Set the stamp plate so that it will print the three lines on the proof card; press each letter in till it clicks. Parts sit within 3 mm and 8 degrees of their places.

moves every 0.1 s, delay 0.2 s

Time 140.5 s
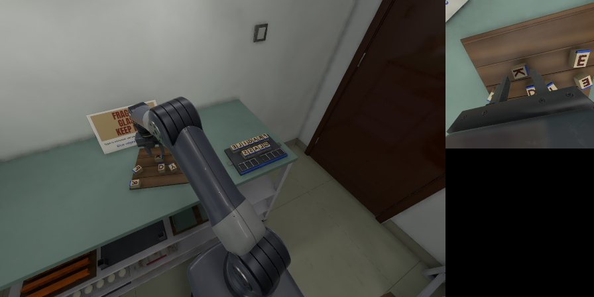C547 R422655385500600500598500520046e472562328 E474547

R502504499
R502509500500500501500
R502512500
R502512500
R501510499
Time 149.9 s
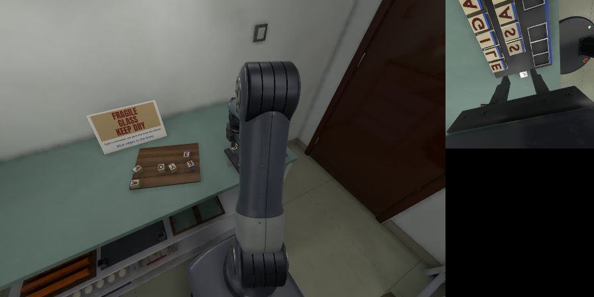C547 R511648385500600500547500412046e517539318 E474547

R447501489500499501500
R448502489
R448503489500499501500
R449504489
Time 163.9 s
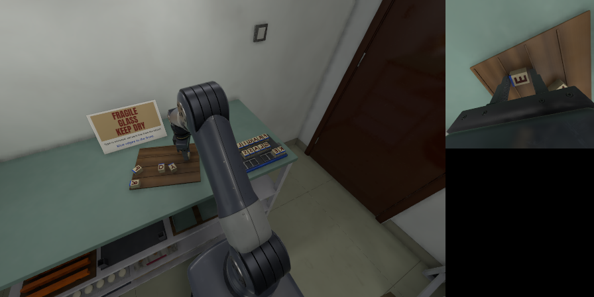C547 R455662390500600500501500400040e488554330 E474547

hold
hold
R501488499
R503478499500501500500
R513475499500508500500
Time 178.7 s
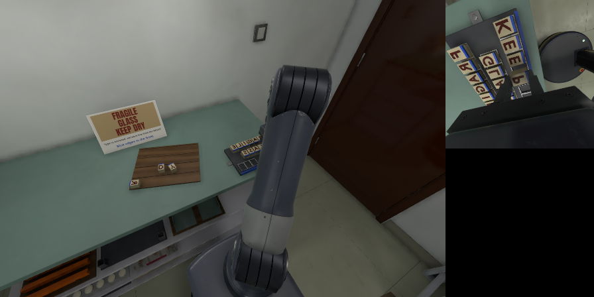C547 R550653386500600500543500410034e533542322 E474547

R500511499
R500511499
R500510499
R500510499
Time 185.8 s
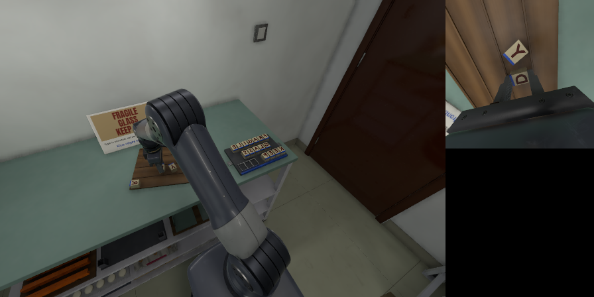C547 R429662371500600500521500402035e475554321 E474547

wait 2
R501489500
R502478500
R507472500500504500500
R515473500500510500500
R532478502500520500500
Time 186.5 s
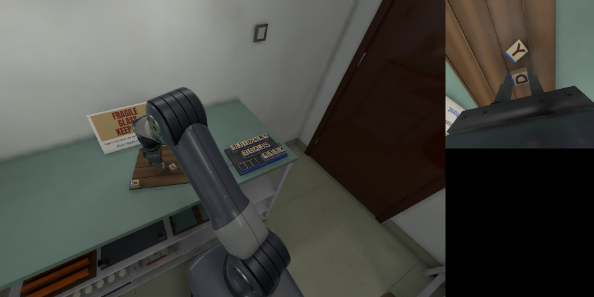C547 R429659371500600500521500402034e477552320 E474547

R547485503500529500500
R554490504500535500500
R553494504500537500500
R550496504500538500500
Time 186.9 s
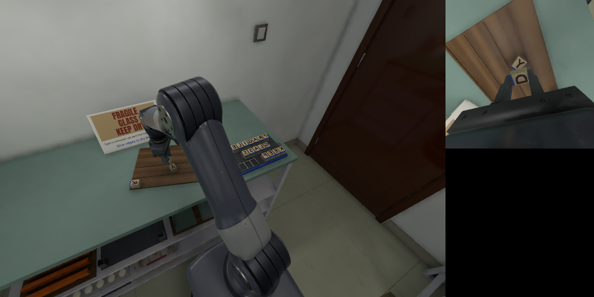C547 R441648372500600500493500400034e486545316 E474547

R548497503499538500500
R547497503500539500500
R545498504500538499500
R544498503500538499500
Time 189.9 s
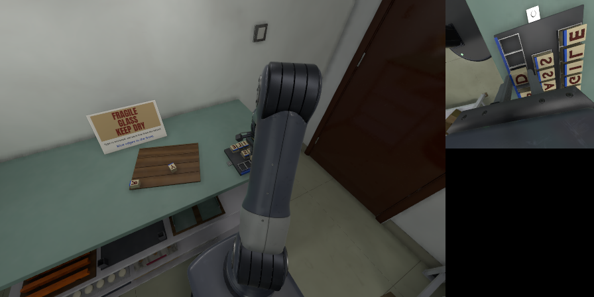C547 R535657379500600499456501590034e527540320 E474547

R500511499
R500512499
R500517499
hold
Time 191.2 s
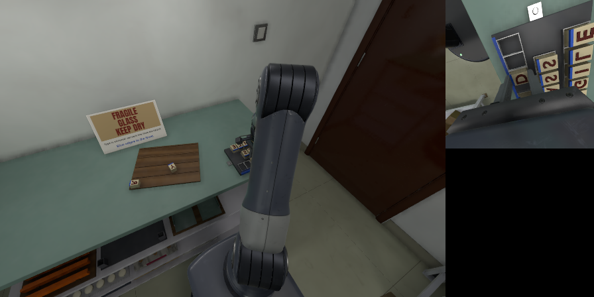C547 R535660379500600500456500590034e527541322 E474547

hold
hold
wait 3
R500500499
hold
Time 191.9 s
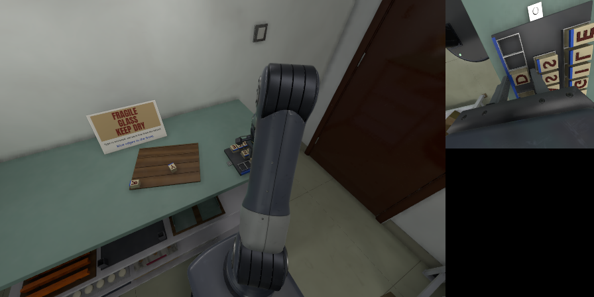C547 R535660379500600500456500590046e527541321 E474547

hold
R500491499
R498482499500499500500
R487479497500497500500
R474482494500494500500
R461487491500491500500
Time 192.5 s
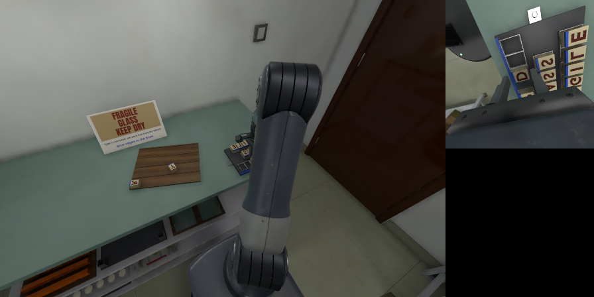C547 R535657379500600500455500589046e526539319 E474547

R452491489500489500500
R448493488500487500500
R448495488500486500500
R449497488500486501500
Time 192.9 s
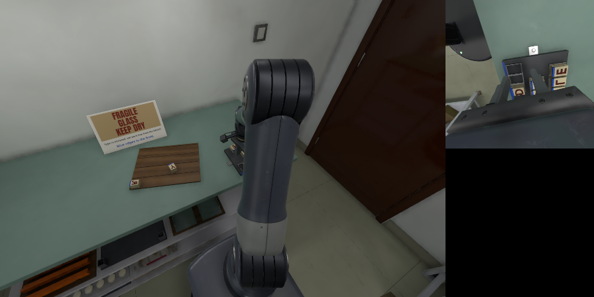C547 R517650375501600501442500582046e519536313 E474547

R449498488500485501500
R448498488500484501500
R448498488500484500500
R449498488499484500500
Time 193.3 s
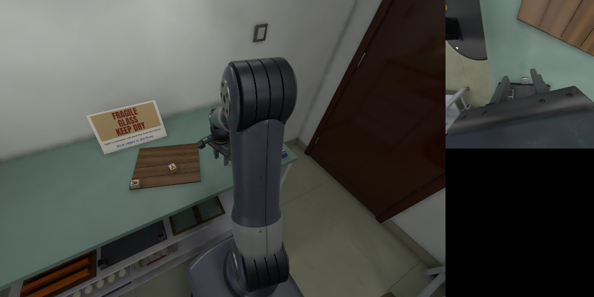C547 R494649369500600501425500567046e511534309 E474547

R448499488499483501500
R448500488500482501500
R449500488500483501500
R449499488500483501500
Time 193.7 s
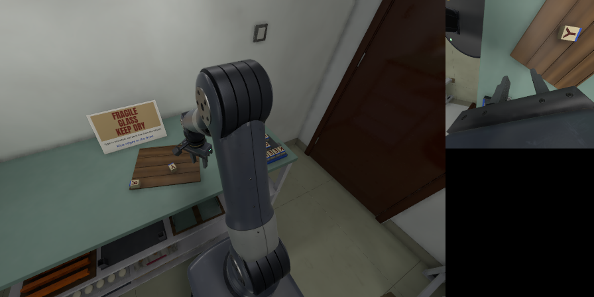C547 R471649364501600500411500546046e502535308 E474547

R448500487500483501500
R449501488500484500500
R449501488500484500500
R449501488499485501500
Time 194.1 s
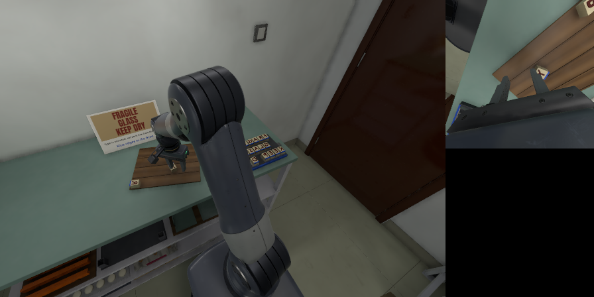C547 R449649359500600501402500522046e492538308 E474547

R450502488499485501500
R449504488500486501500
R450504488500487501500
R455506489500490500500
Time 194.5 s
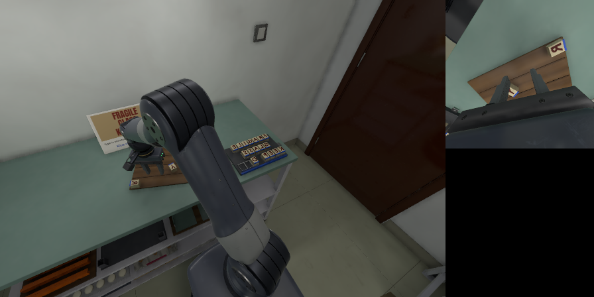C547 R426650354500600500400500499046e481543309 E474547

R462509491500492500500
R474510493500494501500
R487510496500496501500
R495506499
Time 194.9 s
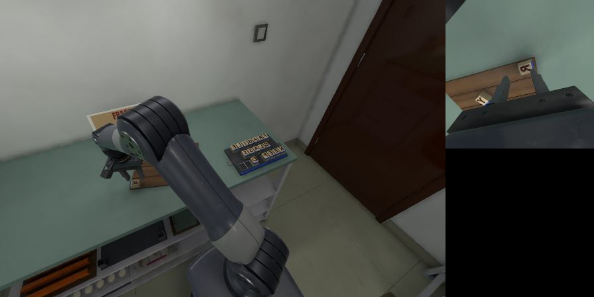C547 R408653350501600500401501484046e469551309 E474547

hold
hold
hold
hold
hold
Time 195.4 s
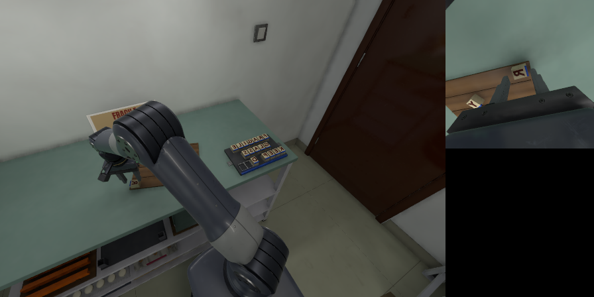C547 R405655350500600500402500482046e466554310 E474547

R502498500
R503498500
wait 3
R499504499
R498509499
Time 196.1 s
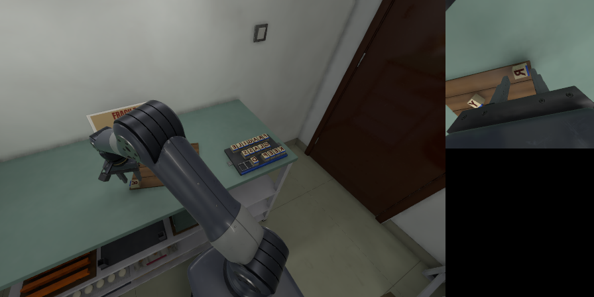C547 R406655350500600500402500482046e466554310 E474547

R499512499
R501512500
R501510500
R501506500
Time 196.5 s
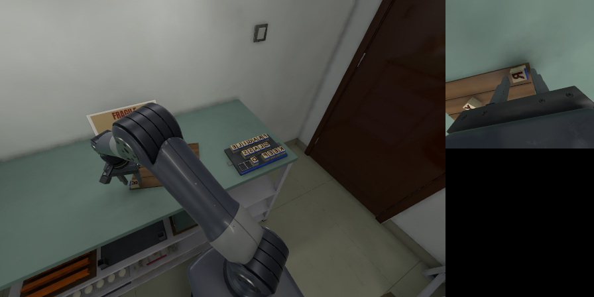C547 R405659349500600500402500482046e464555310 E474547

hold
hold
R501499499500500500478
hold
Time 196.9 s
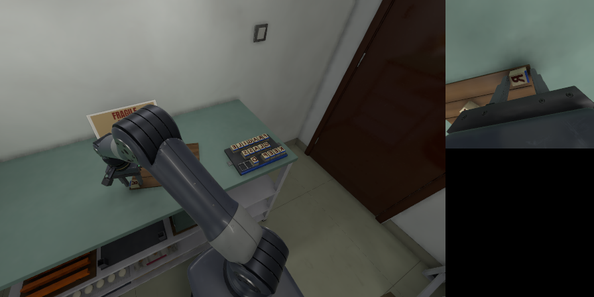C547 R405662350500600500402500482046e463557311 E474547

R501499500
hold
hold
hold
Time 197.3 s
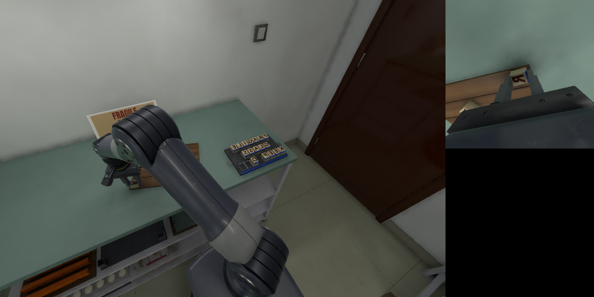C547 R405662349500600500402500482034e463557311 E474547

R502489499
R504479500500499500500
R513475502500496500500
R526478505500491500500
R542482509500485500500
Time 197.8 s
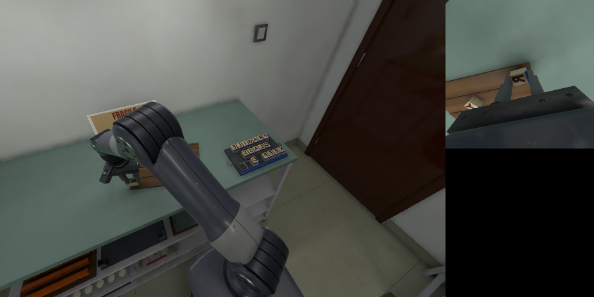C547 R406656350500600500402500481034e465555310 E474547

R555487512500481500500
R561491513500478500500
R563493513500475499500
R563494513500473499500
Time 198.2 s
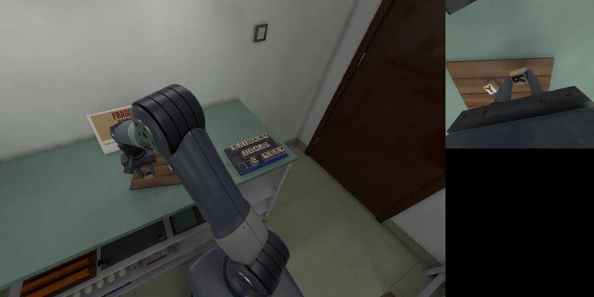C547 R425650354500600500409500458034e477546309 E474547

R563495513500471499500
R564496514501470500500
R562497513501470500500
R561497513500470499500
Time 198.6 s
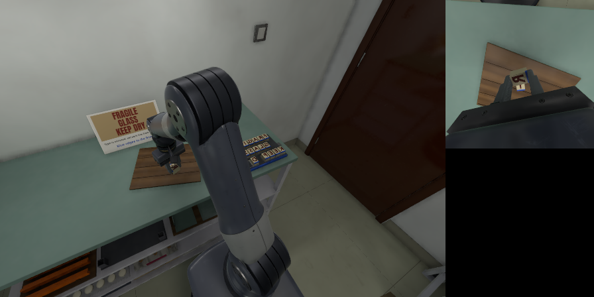C547 R452648359500600500434500425034e491538308 E474547

R561498513500470499500
R560499513500471499500
R561499513501472499500
R561499514501472499500
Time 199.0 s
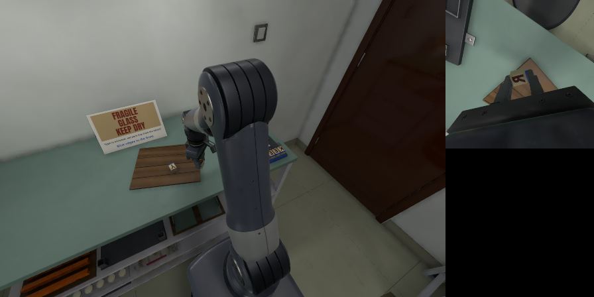C547 R478647365499600500473500404034e503534307 E474547

R562500514500472499500
R563502514500474499500
R562504514500476499500
R555506512500480499500
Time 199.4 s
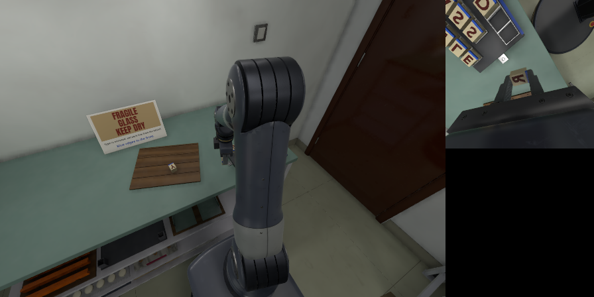C547 R504647371499600500514500401034e513533307 E474547

R546509510500485499500
R531511507501490499500
R517512504500493499500
R507507502
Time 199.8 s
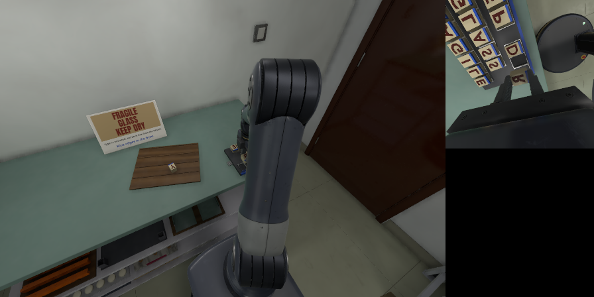C547 R524649375499600500538500408034e521535312 E474547

R502502501
hold
hold
hold
hold
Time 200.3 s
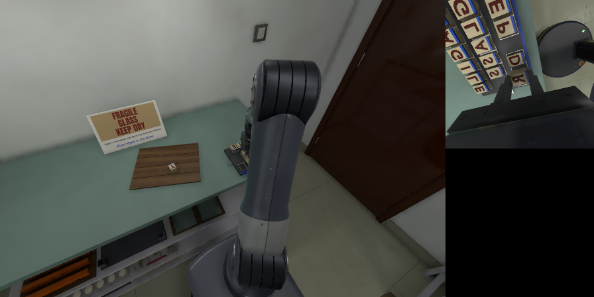C547 R529653376500600500544500410034e523537315 E474547

R499500499
hold
R499500500
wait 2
R501503499501500501500
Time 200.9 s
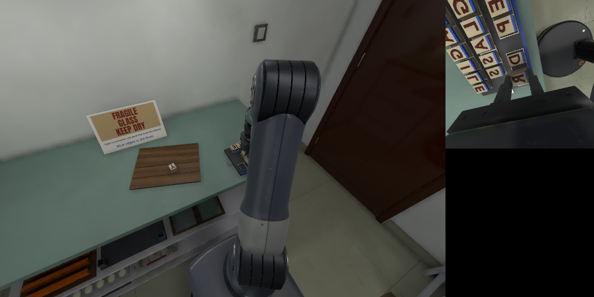C547 R528653376500600500544500410034e523537315 E474547

R502507498
R502510498
R501511499
R500511500
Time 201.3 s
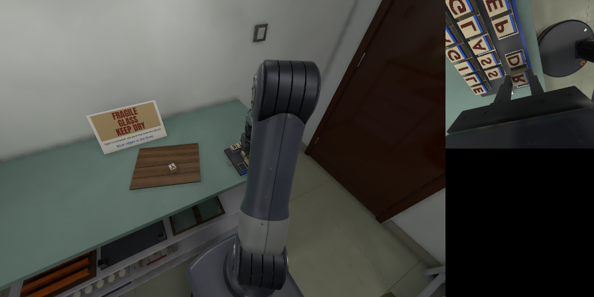C547 R529654376499600500544501410034e524537316 E474547

R500509500
R500509499
R500511499
R500512499
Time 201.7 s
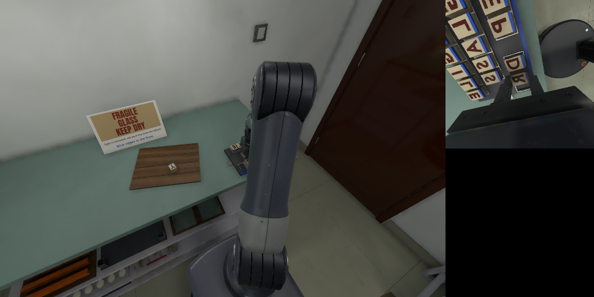C547 R529660376500600500544501410034e524539319 E474547

R499515498
R499516498
hold
hold
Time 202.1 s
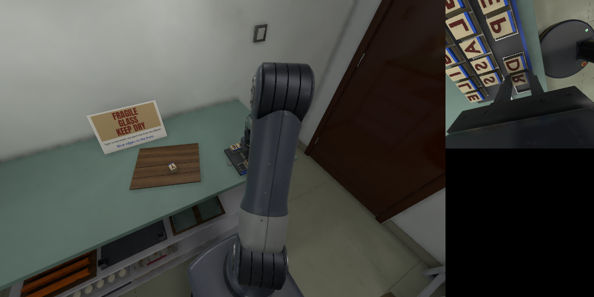C547 R529661376500600500544500410034e524540321 E474547

R499509498
R499502498
R499501498
R499501498501500500512
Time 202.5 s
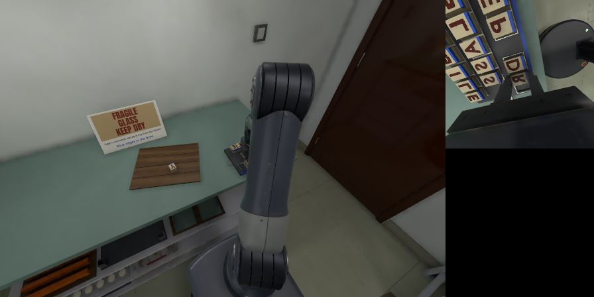C547 R529660376500600500544500410034e524540320 E474547

hold
hold
hold
R501499500
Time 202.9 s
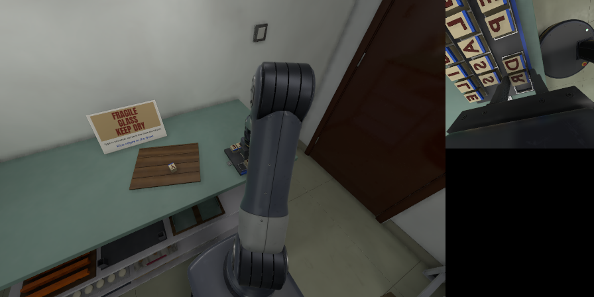C547 R529661375500600500544500410045e524539320 E474547

hold
hold
hold
R500490499
R497480499
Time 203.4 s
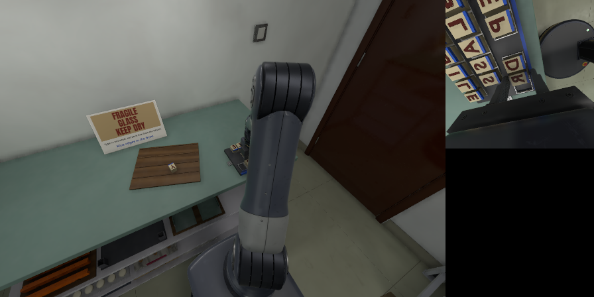C547 R529661375500600501544501410046e524539319 E474547

R485478499500499500500
R472480498500498500500
R459485498500498500500
R450490497500498500500
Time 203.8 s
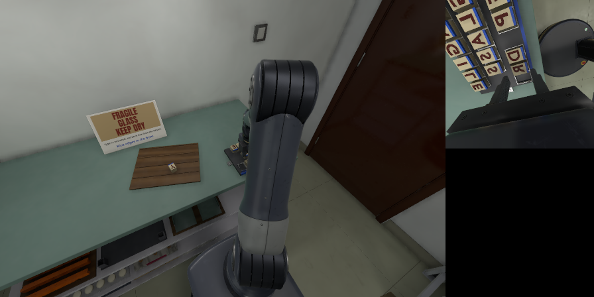C547 R526654375500600501544501410046e522537315 E474547

R446494497500497500500
R446496497500496501500
R446497497500496501500
R445498496500497501500
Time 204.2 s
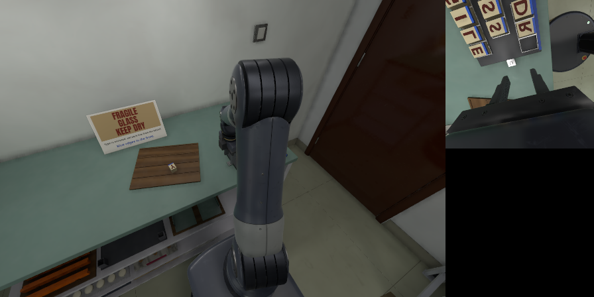C547 R503649374500600501548501412046e514535311 E474547

R445499496499497500500
R446499496499496500500
R447500497500496501500
R447501497500496501500
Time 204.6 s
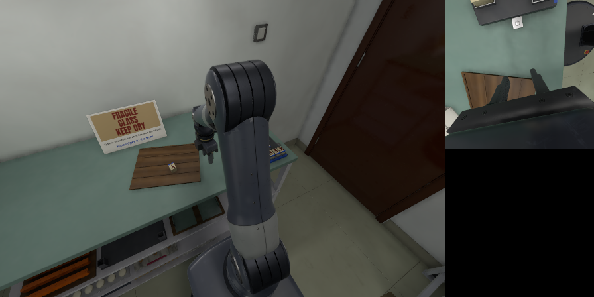C547 R479648373501600500553500415046e505536312 E474547

R446503497500497501500
R448504496500497501500
R453507497500497501500
R460510497
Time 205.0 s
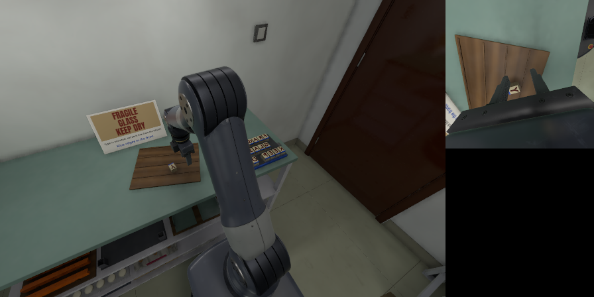C547 R456649372500600500557500418046e494540314 E474547

R473511498500499500500
R486511499
R496507499
hold
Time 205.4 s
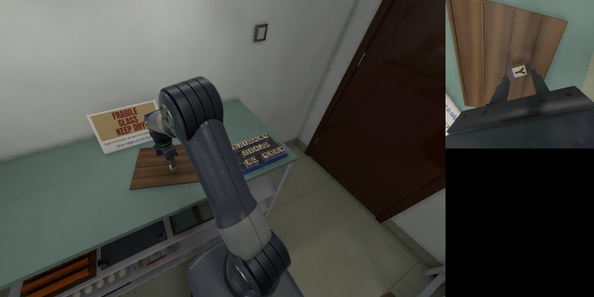C547 R441654371501600500559500419046e485546317 E474547

hold
R501500500
hold
R503504501500500501500
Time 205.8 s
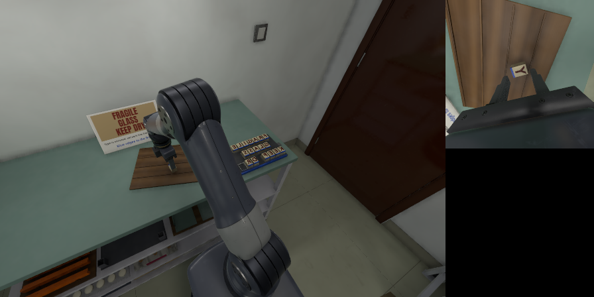C547 R440655371500600500559500419046e483547318 E474547

R505509502
R504513501
R502513500
R501510500
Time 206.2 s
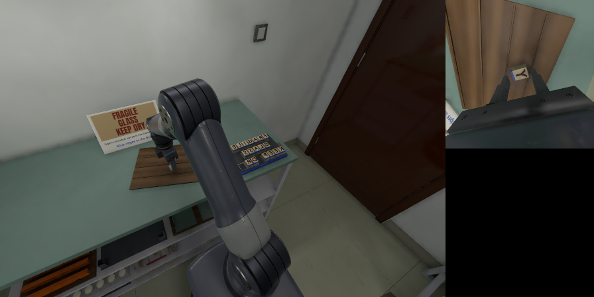C547 R441658371500600500559500419046e483548319 E474547

R501506499
R501502499
hold
R501499500500500500478
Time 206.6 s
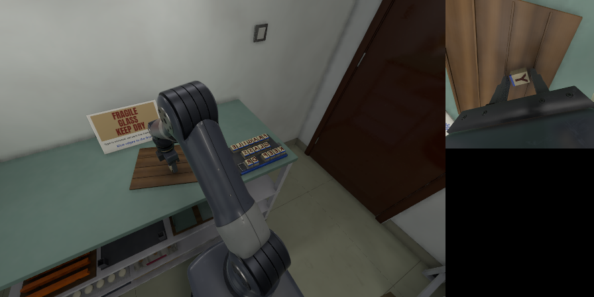C547 R441662371500600500559500419046e482550321 E474547

hold
hold
hold
hold
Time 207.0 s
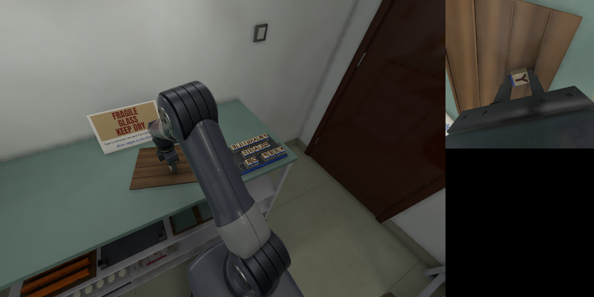C547 R441662371500600500559500419035e482550321 E474547

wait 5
R501489499
R503478499500502500500
R511474499500511500500
R521477500500522500500
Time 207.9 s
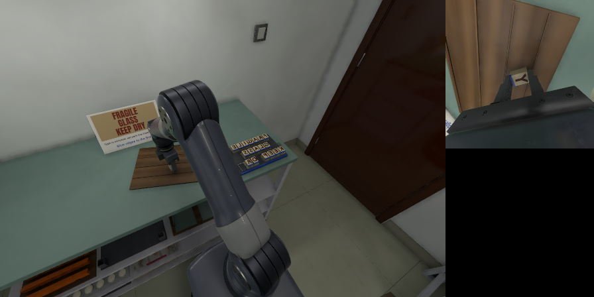C547 R441659371500600500559500419034e483549320 E474547

R530483500500530500500
R536488500500535500500
R537492501500538500500
R535494501500538500500
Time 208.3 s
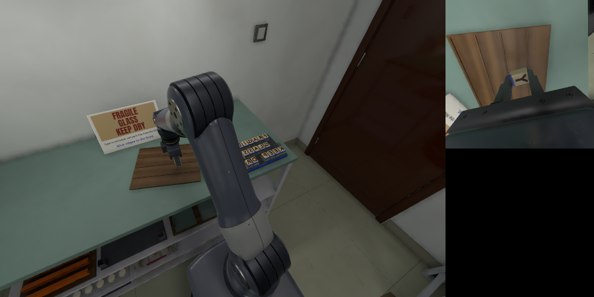C547 R451651371500600500527500404034e489543316 E474547

R532495500500538500500
R531496499500538500500
R531497499500538500500
R530497500500537500500
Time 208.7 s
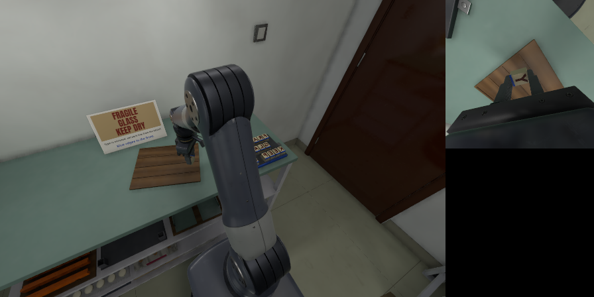C547 R465648371500600501470500404034e497539313 E474547

R529498501500537500500
R529498500499538500500
R529498500499538500500
R529498500500537500500
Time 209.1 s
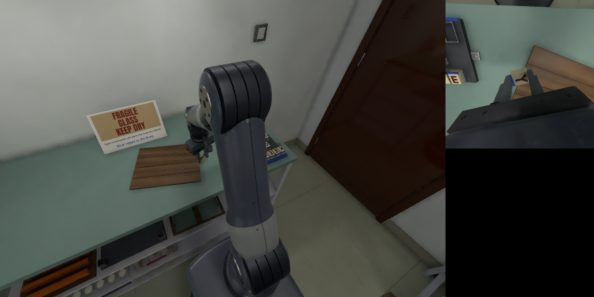C547 R478648372500600501424500435034e503536311 E474547

R529498500500537500500
R529499499500538500500
R530500500500538500500
R530500500500537500500
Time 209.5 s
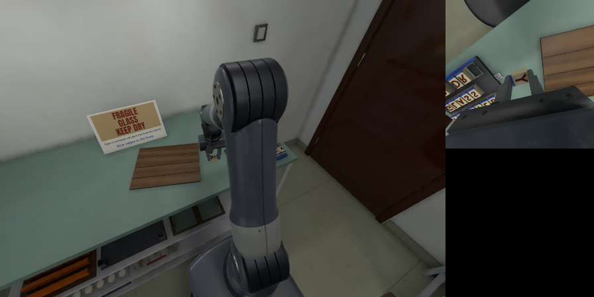C547 R489647372500600500402500479034e508535310 E474547

R532500500500538500500
R532500500500537500500
R534502500500537500500
R535504500500536499500
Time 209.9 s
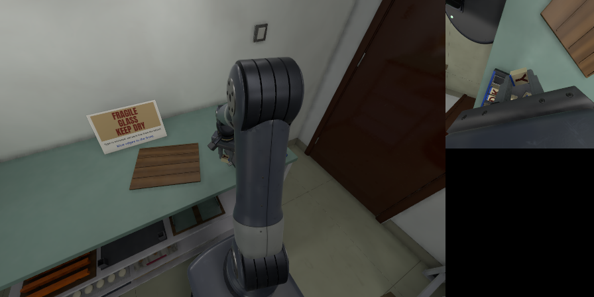C547 R504647372499600500409499542034e513534309 E474547

R533506500500533499500
R528508500500527500500
R520510500500519500500
R511511500500513500500
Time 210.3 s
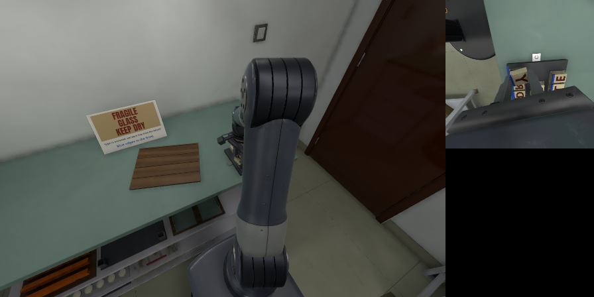C547 R518649372500600500442500581034e518534310 E474547

R504507499
R501502499500502500500
hold
hold
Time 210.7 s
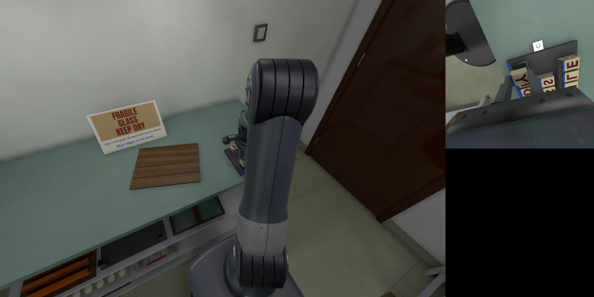C547 R522653372500600500456500590034e521535312 E474547

hold
hold
hold
R499500500
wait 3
R500503499
